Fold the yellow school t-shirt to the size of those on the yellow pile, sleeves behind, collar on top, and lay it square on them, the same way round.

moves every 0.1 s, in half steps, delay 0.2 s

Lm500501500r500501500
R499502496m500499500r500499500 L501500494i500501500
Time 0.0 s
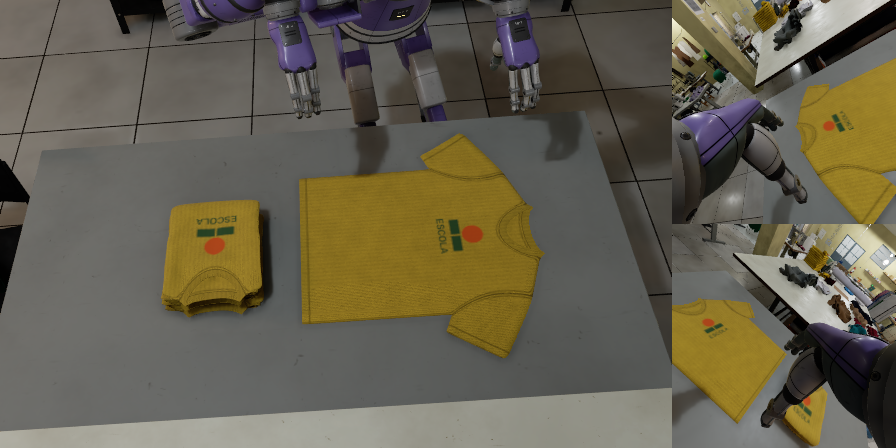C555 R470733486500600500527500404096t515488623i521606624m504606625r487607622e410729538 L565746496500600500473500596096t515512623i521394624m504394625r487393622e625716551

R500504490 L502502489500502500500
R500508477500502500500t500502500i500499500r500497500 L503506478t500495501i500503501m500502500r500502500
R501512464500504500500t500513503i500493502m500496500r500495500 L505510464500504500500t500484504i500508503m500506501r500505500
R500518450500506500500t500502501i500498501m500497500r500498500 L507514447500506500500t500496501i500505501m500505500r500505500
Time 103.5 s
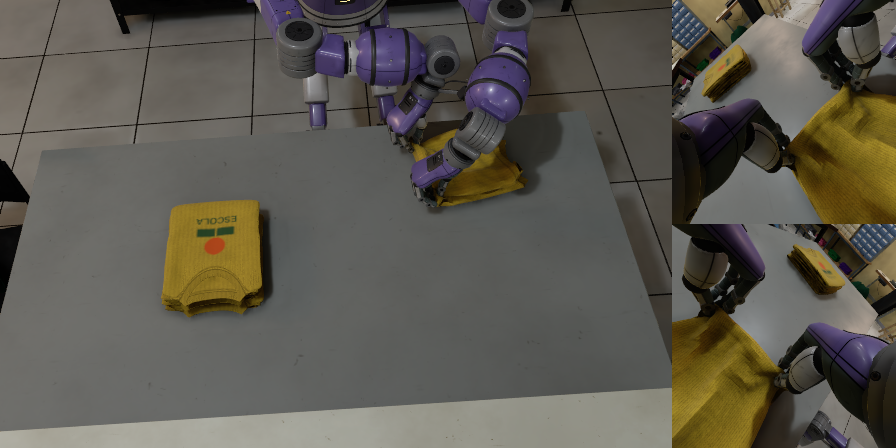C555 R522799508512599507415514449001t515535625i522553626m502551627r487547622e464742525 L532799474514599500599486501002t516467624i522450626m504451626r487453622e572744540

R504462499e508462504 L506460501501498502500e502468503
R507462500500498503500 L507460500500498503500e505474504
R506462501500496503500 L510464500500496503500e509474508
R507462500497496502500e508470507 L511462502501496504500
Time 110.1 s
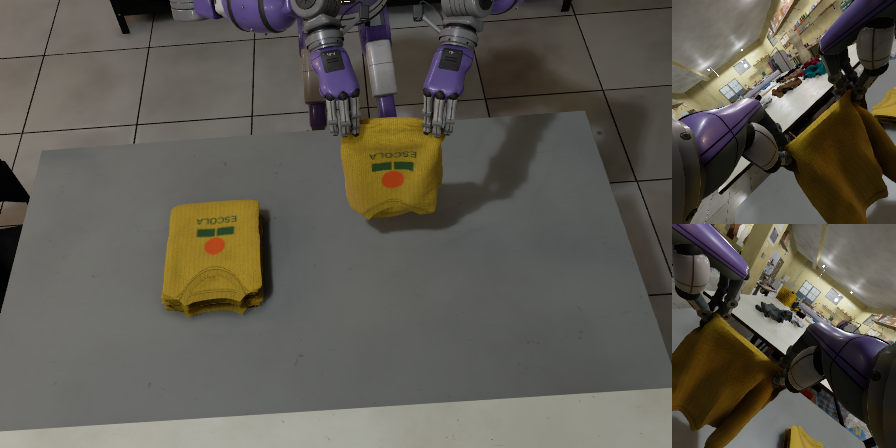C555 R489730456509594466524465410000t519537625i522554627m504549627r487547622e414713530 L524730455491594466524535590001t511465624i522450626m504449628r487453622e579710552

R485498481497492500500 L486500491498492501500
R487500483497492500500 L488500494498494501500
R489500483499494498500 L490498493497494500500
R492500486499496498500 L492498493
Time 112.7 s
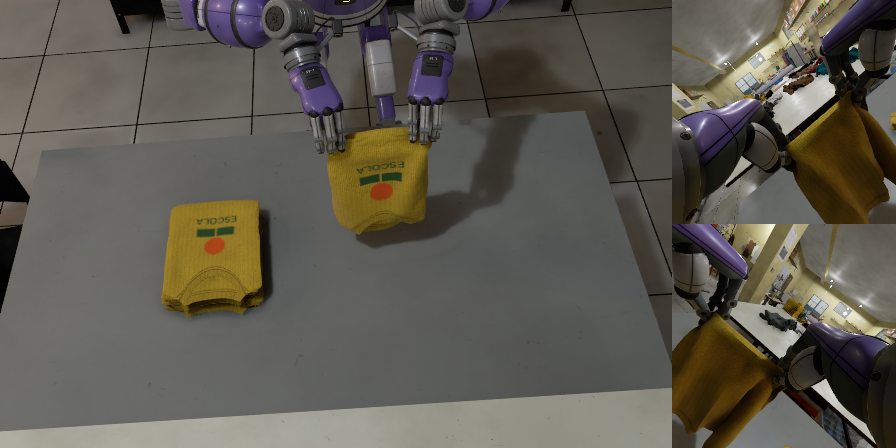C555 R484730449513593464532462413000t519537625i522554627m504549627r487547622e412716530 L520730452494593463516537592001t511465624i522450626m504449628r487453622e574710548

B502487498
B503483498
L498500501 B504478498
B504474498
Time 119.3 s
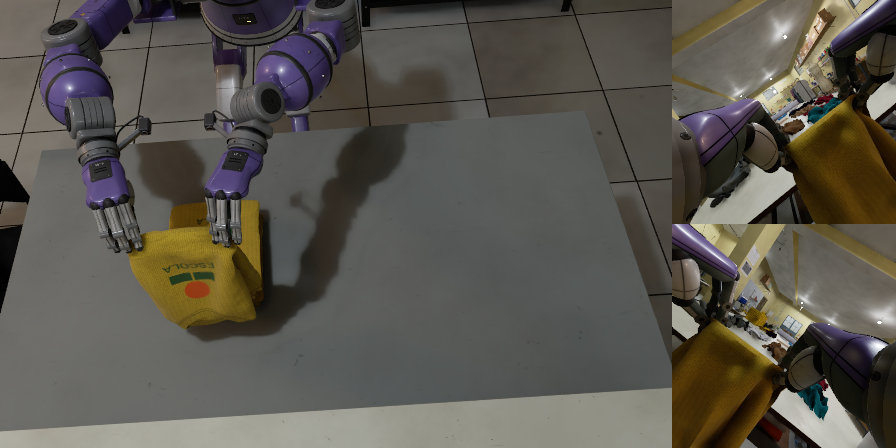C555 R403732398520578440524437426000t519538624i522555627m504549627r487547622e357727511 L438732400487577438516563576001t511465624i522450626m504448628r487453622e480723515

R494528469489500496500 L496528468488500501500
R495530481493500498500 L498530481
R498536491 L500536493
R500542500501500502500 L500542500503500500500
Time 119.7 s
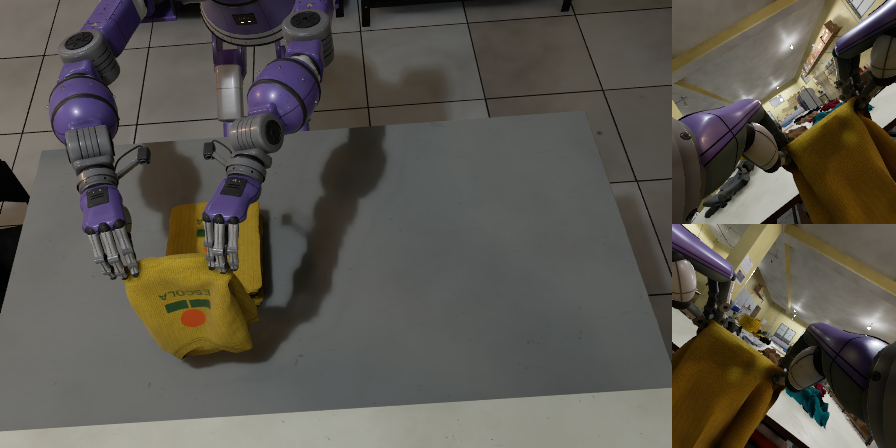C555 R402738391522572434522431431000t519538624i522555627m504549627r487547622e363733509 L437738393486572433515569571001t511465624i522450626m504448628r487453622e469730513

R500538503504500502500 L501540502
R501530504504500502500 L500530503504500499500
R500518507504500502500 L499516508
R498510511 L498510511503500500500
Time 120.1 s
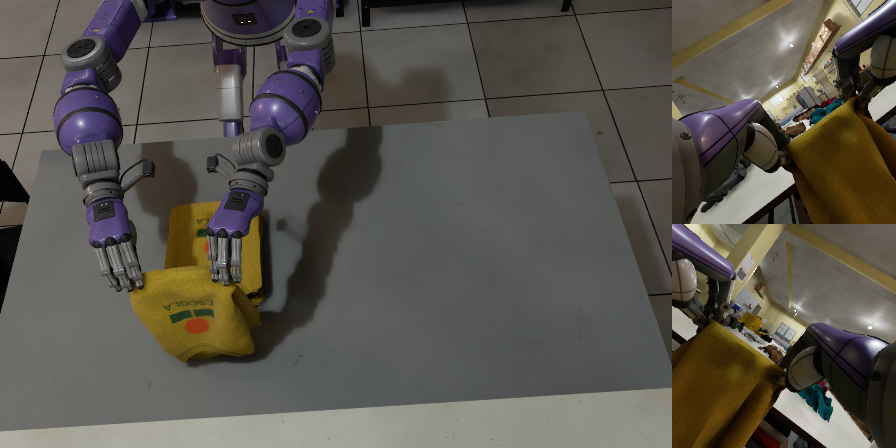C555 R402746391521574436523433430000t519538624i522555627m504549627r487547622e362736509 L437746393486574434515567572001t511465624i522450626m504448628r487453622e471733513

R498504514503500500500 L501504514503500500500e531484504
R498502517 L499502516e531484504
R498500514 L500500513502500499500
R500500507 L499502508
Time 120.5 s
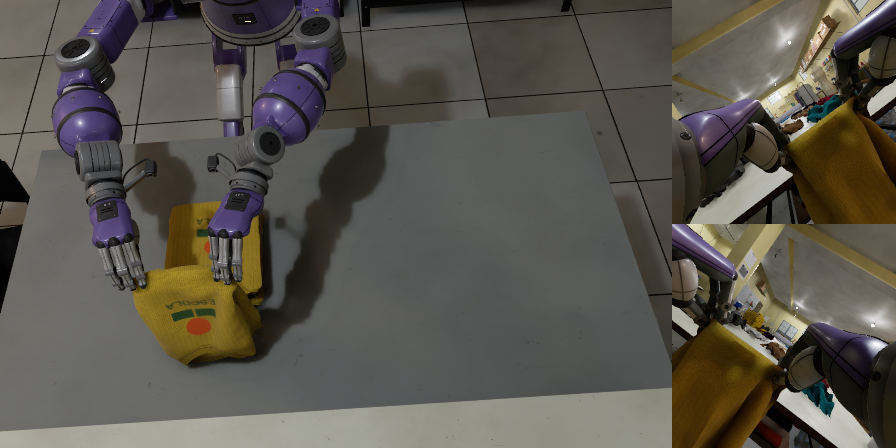C555 R402747394520575437523434429000t519538624i522555627m504549627r487547622e357736510 L437747396486575435515566573001t511465624i522450626m504448628r487453622e478731513

hold
hold
R501500502
hold
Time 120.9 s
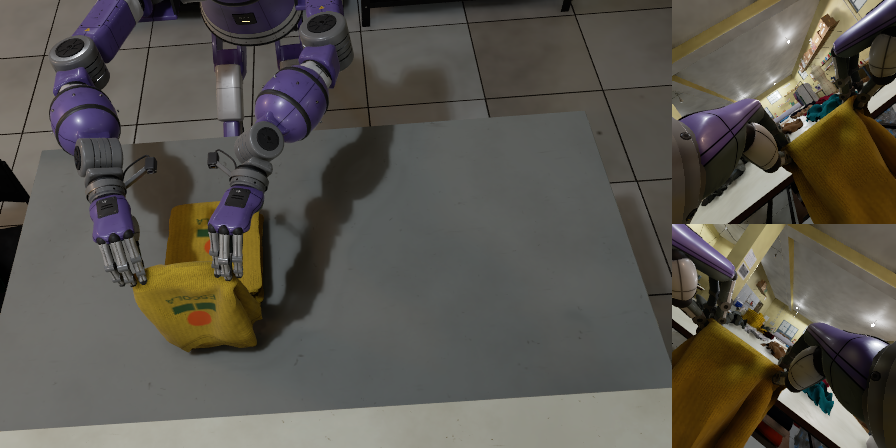C555 R402747395520575437523434428000t519538624i522555627m504549627r487547622e356736510 L437747397487575436516566574001t511465624i522450626m504448628r487453622e479731514

hold
hold
hold
hold
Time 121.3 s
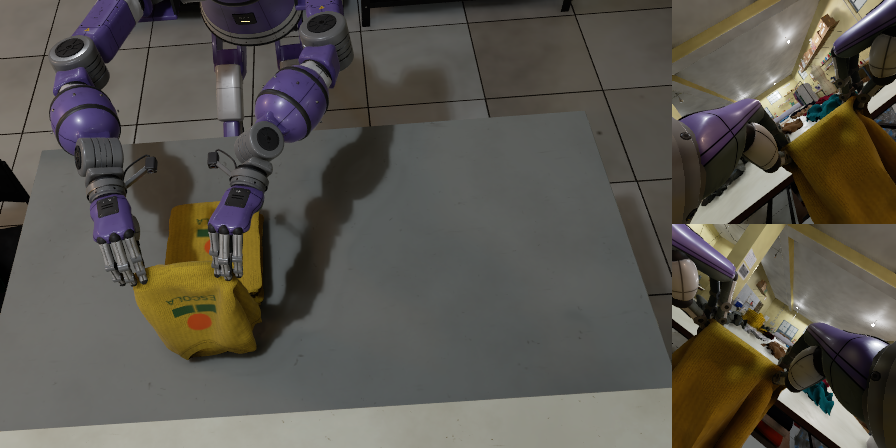C555 R402747395521575437523434428000t519538624i522555627m504549627r487547622e356736510 L437747397486575436516566574001t511465624i522450626m504448628r487453622e479731514

hold
hold
hold
hold
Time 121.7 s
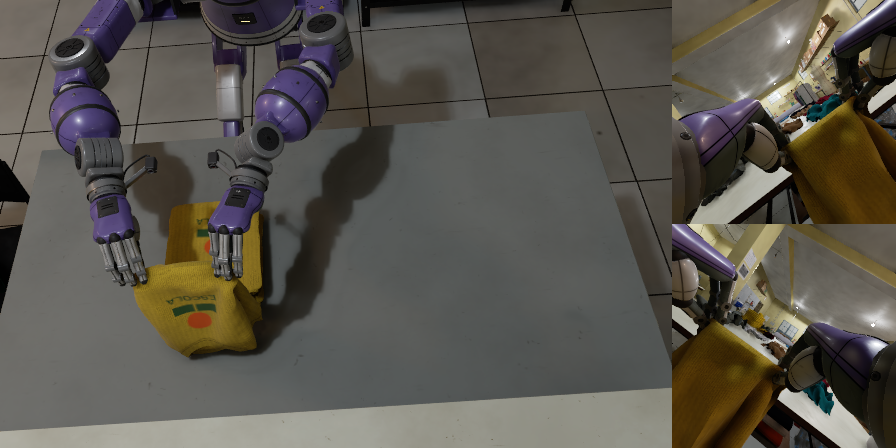C555 R402747395520575437523434428000t519538624i522555627m504549627r487547622e356736510 L437747397486575436516566574001t511465624i522450626m504448628r487453622e479731514

hold
hold
hold
hold
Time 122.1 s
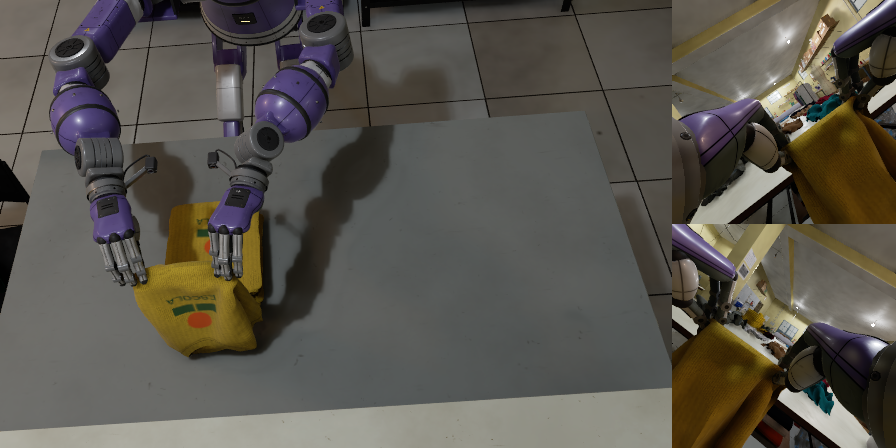C555 R402747395521575437523434428000t519538624i522555627m504549627r487547622e356736510 L437747397486575436516566574001t511465624i522450626m504448628r487453622e479731514

hold
hold
hold
hold
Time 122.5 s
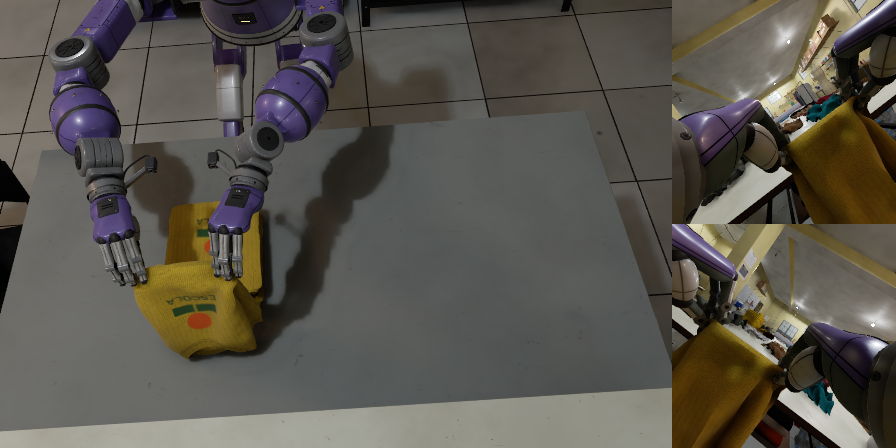C555 R402747395521575437523434428000t519538624i522555627m504549627r487547622e356736510 L437747397486575436516566574001t511465624i522450626m504448628r487453622e479731514

hold
hold
hold
R500500503501500502500 L500500503
R499500506 L500500507
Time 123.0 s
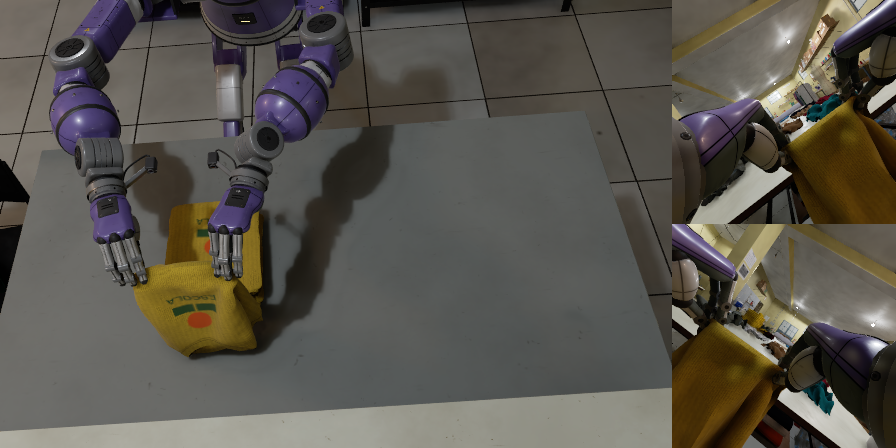C555 R402747395521575437523434428000t519538624i522555627m504549627r487547622e356736510 L437747397486575436516566574001t511465624i522450626m504448628r487453622e479731514

R498498511503500500500 L500498513503500500500
R498498517503500500500 L499498516504500499500
R497498522506500501500 L497500522504500499500
R499502528507500502500 L499500528506500498500
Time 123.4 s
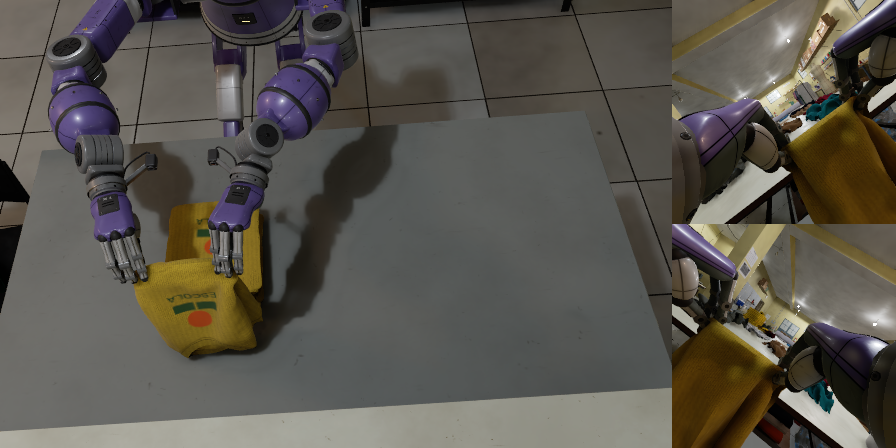C555 R401747398520577439524436427000t519538624i522555627m504549627r487547622e353736511 L437747400487577437516564575001t511465624i522450626m504448628r487453622e483730514

R498502534507500502500 L498500534507500500500
R498502537507500502500 L498502537507500500500
R496502538507500502500 L496504538509500498500
R499504538507500502500 L498504540509500498500
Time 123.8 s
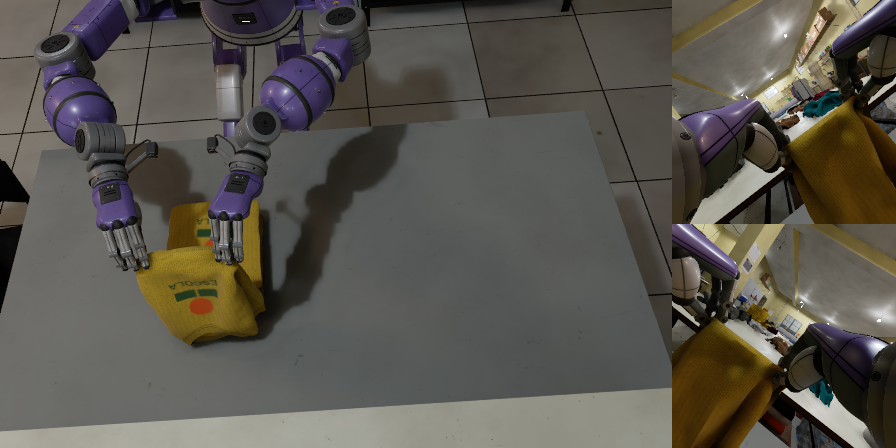C555 R401748405519580443525440424000t519538624i522555627m504549627r487547622e346735513 L436748407487579441516561578001t511465624i522450626m504448628r487453622e490728516

R498508537507500502500 L498508537508502497500
R498512537507500502500 L499510536506502498500
R498516537508500501500 L498514537507500500500
R498516534508500501500 L497516535507500500500
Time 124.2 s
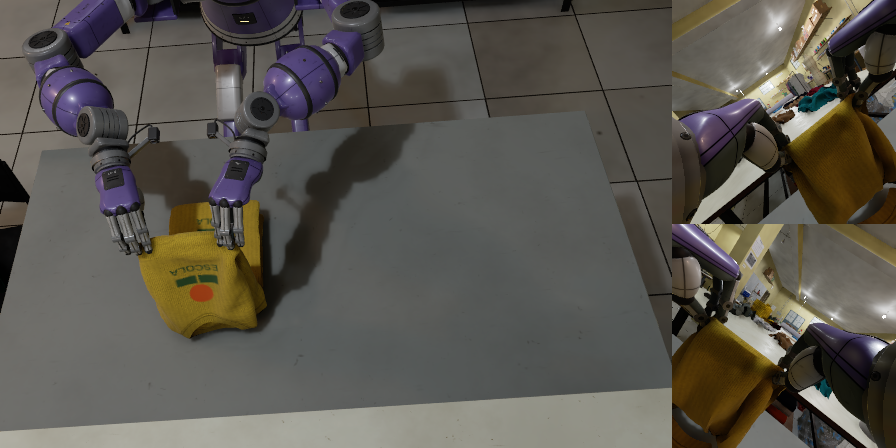C555 R401749413517583446525444421000t519538625i522555627m504549627r487547622e340736516 L436749415489583445518556581001t511465624i522450626m504448628r487453622e496727518

R498518534507498502500 L497520535507500500500e519490508
R498520537 L497522535506500498500
R497520535503500500500 L498520534
R498524534 L498522534503500500500
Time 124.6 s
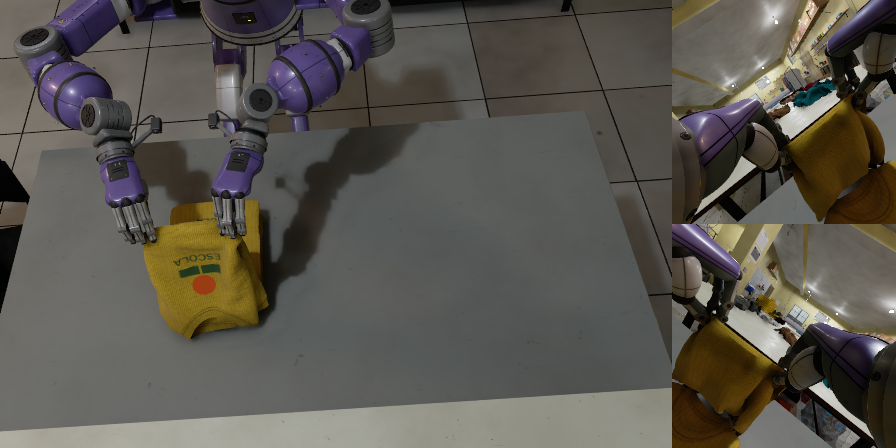C555 R400753421516585450527447419000t519538625i522555627m504549627r487547622e334736519 L436753423489585449518552583001t511465624i522450626m504448628r487453622e501726520

R499520531 L499520531
R499520531501500502500 L497522532
R499524531 L497522532
R497524532 L499524531
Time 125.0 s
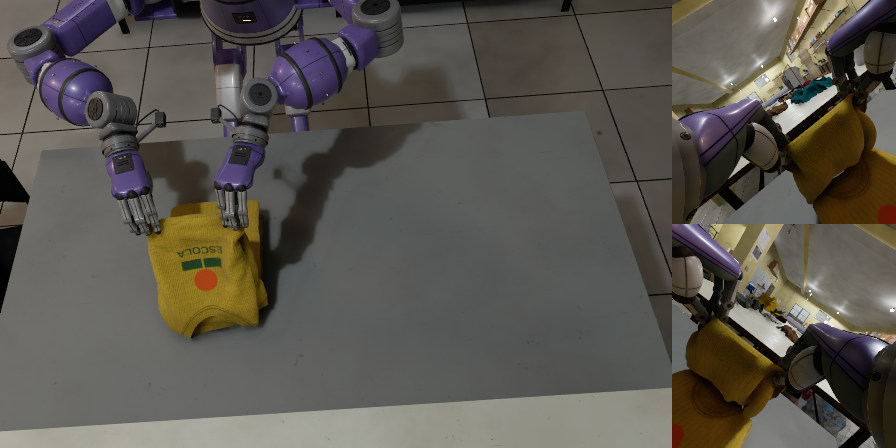C555 R400758429516586451526448419000t519538625i522555627m504549627r487547622e330739522 L435758431489586449518552584001t511465624i522450626m504448628r487453622e505729521

R499524531 L499524531e515508506
R499526531e483508513 L499526531e514504505
R499526531 L499526531
R497524530 L497524530
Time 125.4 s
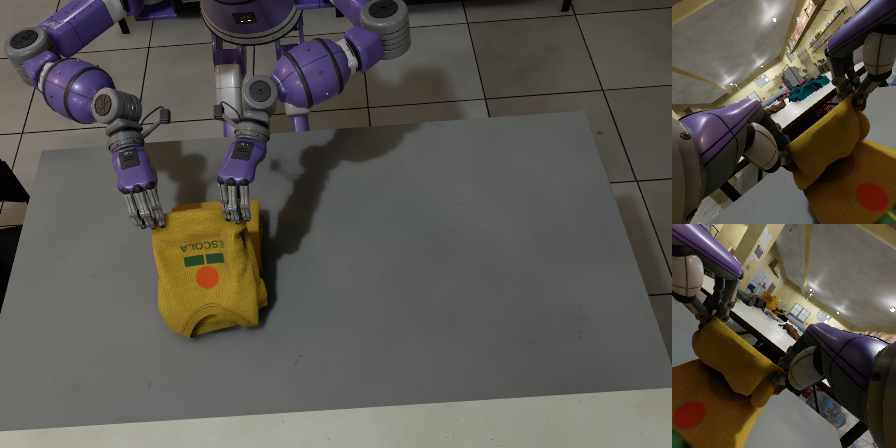C555 R400764436516586451527448419000t519538625i522555627m504549627r487547622e326742526 L435764438489586450518552584001t511465624i522450626m504448628r487453622e509731523

R497526530 L497526530
R497528530 L497528530
R500526530 L497526530
R497526530 L499526528
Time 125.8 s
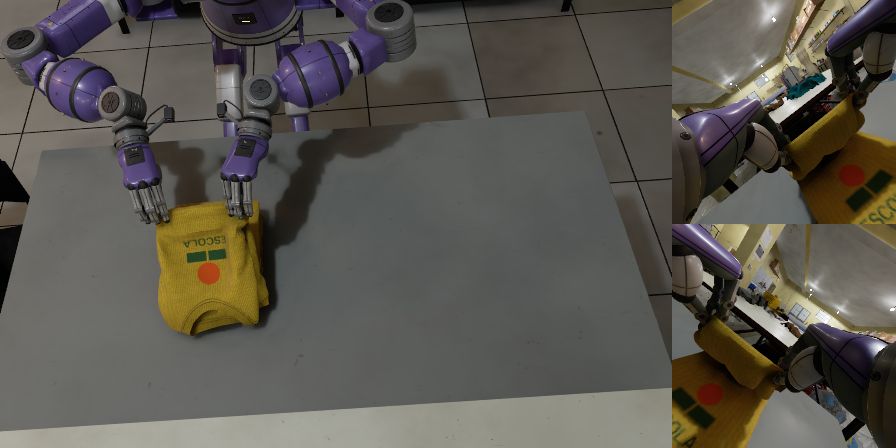C555 R399769442516586451527448419000t519538625i522555627m504549627r487547622e322745529 L434770444489586449518552584001t511465624i522450626m504448628r487453622e512734524

R497526530 L500526530
R499528531 L499526531e505510504
R499526528 L497526530e508508504
R499526528 L497528530
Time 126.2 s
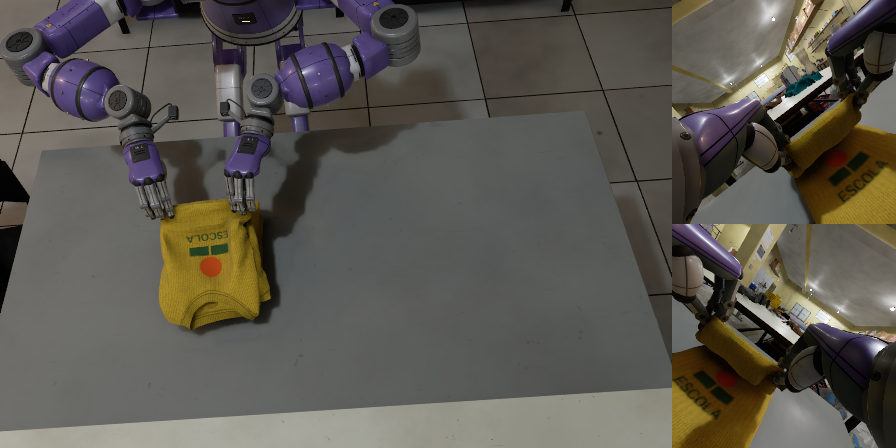C555 R399775449516586451527448419000t519538625i522555627m504549627r487547622e319748532 L434775451489586449518552584001t511465624i522450626m504448628r487453622e514738525

R497528530 L499528528
R497526530 L499526528
R499528528 L497528530
R499528528e491528517 L496528528
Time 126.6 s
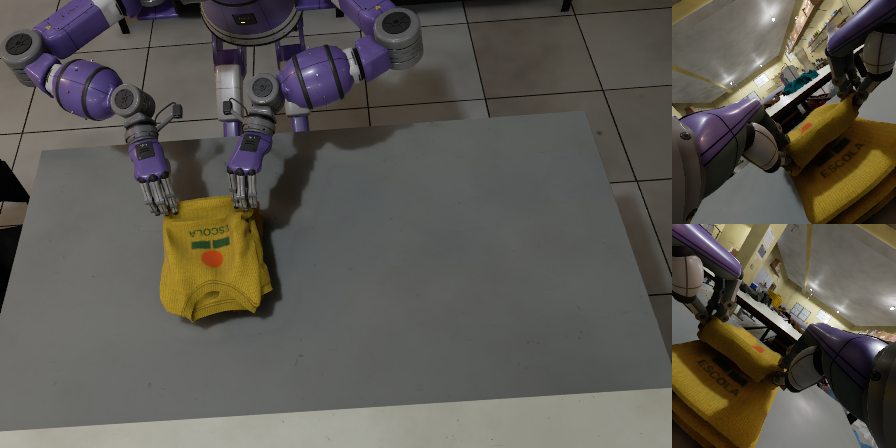C555 R398781456516586451527448419000t519538625i522555627m504549627r487547622e317751535 L434781457489586449518552584001t511465624i522450626m504448628r487453622e515741526

R501526527e498568524 L498524524
R501520522e509602531 L500522523
R501518517e517604532 L499518518
R498516514e520588533 L498514514
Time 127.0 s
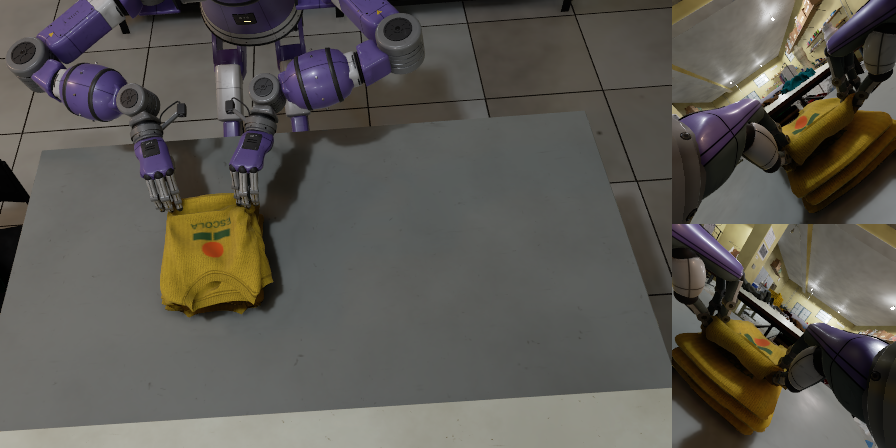C555 R399786461516586451527448419000t519538625i522555627m504549627r487547622e317765540 L434787463489586450518552584001t511465624i522450626m504448628r487453622e516745526

R494512509e517562525 L500510510
R496506505e512538516 L499506506
Re508518507 L500504503
hold
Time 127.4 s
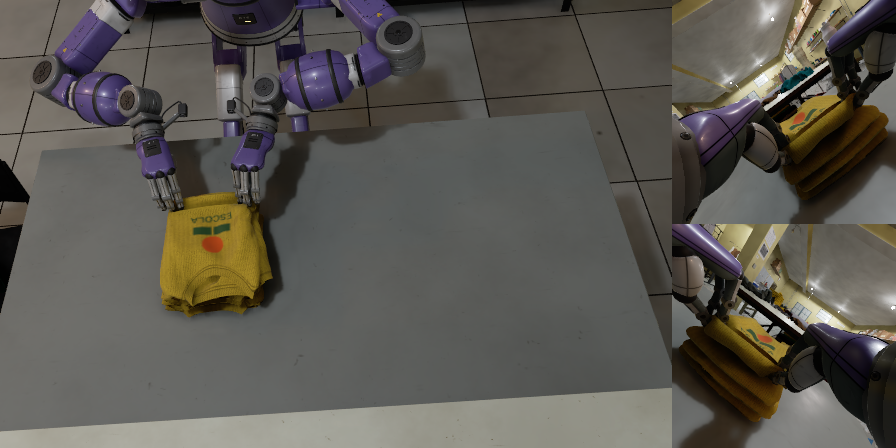C555 R398789463516586451527448419000t519538625i522555627m504549627r487547622e321779545 L433789465489586449518552584001t511465624i522450626m504448628r487453622e516746527

hold
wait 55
R498502501 L500502503
R498504504 L498504504502500499500
R499506506503500500500e503514508 L499506506
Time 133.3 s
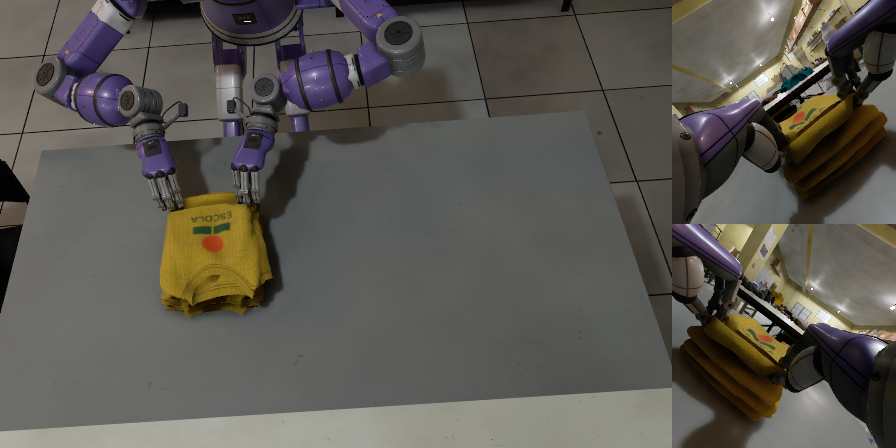C555 R398789464516586451527448419000t519538625i522555627m504549627r487547622e321780545 L433789466489586450518552584001t511465624i522450626m504448628r487453622e516746527

R499508508e507520510 L499508508
R499508508e506518511 L499510508503500500500
R498508507501500502500e506516511 L497512510
R498508507e504514509 L497512510
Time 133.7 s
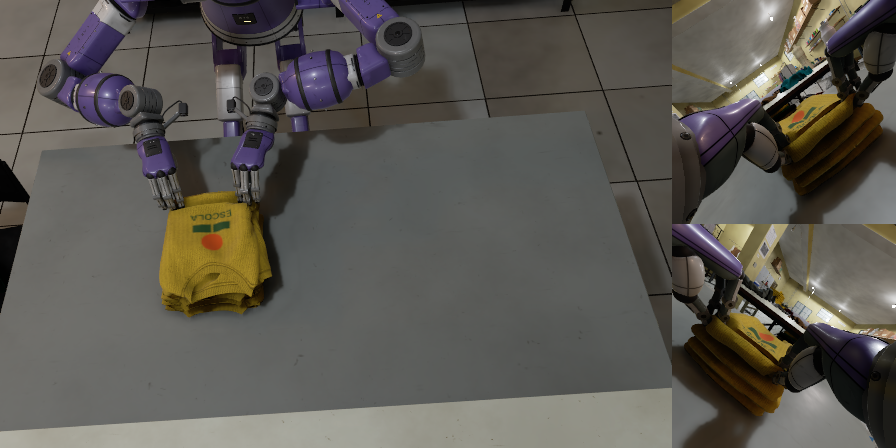C555 R398790465516586452527449418000t519538625i522555627m504549627r487547622e322783547 L433790467490586450518551584001t511465624i522450626m504448628r487453622e516747526

R499508506503500500500e502510506 L499512508
Re502506503
hold
hold
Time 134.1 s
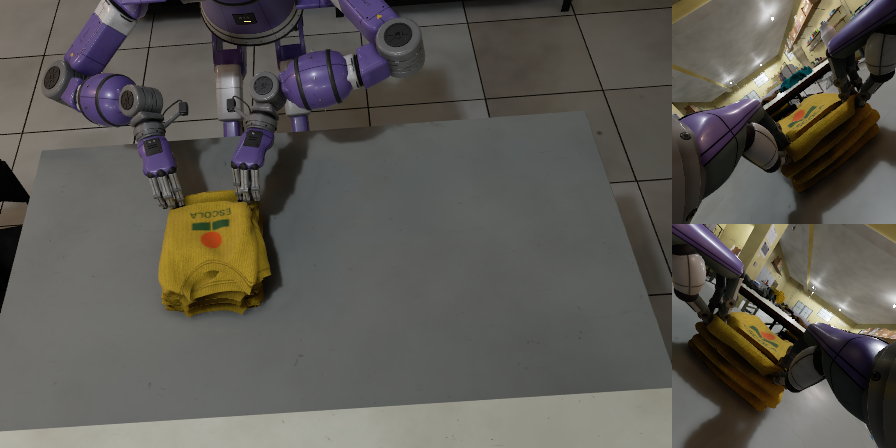C555 R398791466516587452527450418000t519538625i522555627m504549627r487547622e323785548 L433790468490586450518552584001t511465624i522449626m504448628r487453622e516747527

hold
Rt502543475
R500504503t501538480i497473487m501488492r500502500 L499510506t509462481i496524487m502515490r500497500
R498504504t498517492i499493496m500502497r499512501e501506504 L498510507t506482493i498506496m501502495r500492500
R499504506t496494499i499508499m500515499r500516500 L499510508506500498500t504504500i499487500m501487499r499482500
R500504507504500502500t496487500i500514499m500515500r500516500 L499508508507500500500t504512501i499483499m502486499r500481500
R500502507504500502500t496483501i499513498m500518500r501509499 L500504507507500500500t503515502i499484499m501485499
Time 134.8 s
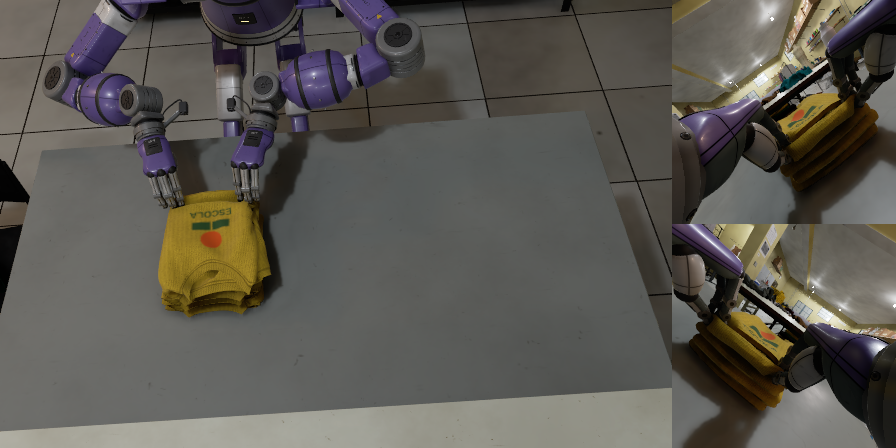C555 R397791467516587453527450418001t519539624i522557627m504552626r487553622e323786549 L433790468490586450518551584002t511463623i521446626m502445626r487449622e516747527

R499500506504500502500i500511498m500510500r500508500 L501502504t502514501i500487499m501489499r501492500
R499500506506500501500t499496500i500504499m500504499r500505500 L499500506504500499500t501504500i500496500m501492499r500497500
R499498506506500501500t500501500i500499501 L499500506504500499500t500499500i500501500
R499498506504500502500m500499500 L499498506504500499500
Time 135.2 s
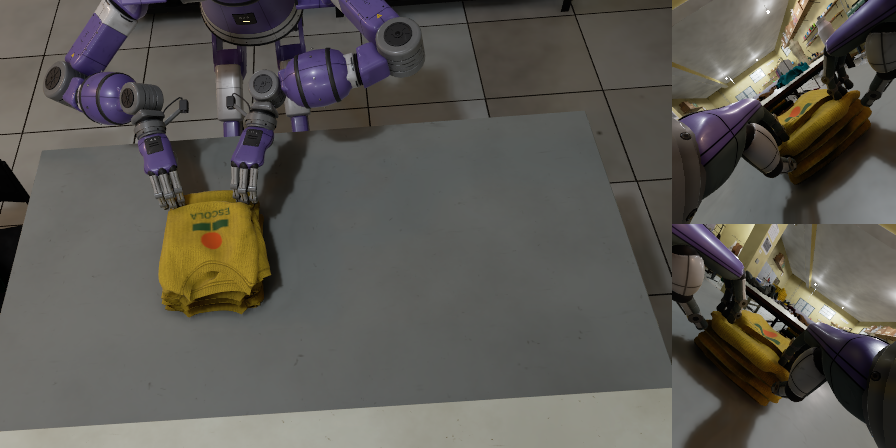C555 R397791469515589456527454416033t515523624i521572624m504570625r487568622e323785549 L433792470490588454518547587035t516478624i521428625m504428625r488431622e516747527

R500500507504500502500 L499498508504500499500i500503500m500503500
R500500510504500502500i500499500 L498500511506500498500m499504501e498486497
R500500513504500502500 L498500511506500498500m499504501
R498498514507500502500 L498500514506500498500
